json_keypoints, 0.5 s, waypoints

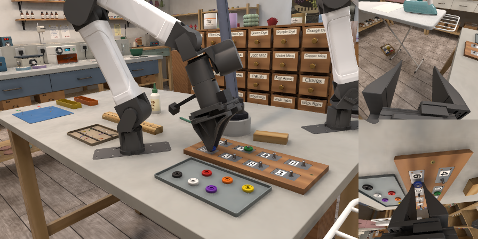R 153 -112 28, 29 26 -92, -68 74 0, 21. L 273 360 114, 82 -39 -41, -50 -85 -19, 75. Camera 783 -287 290, -95 15 -29, 17 98 -5
{"right": {"points": [119.0, -143.5, 138.6, 167.2, -126.9, 28.1, 139.6, -96.9, 28.1]}, "left": {"points": [174.2, 406.7, 163.0, 249.5, 319.5, 104.8, 296.7, 400.0, 122.7]}}

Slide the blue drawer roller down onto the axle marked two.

{"right": {"points": [118.2, -145.5, 142.4, 163.7, -123.4, 32.5, 142.9, -100.8, 32.7]}}
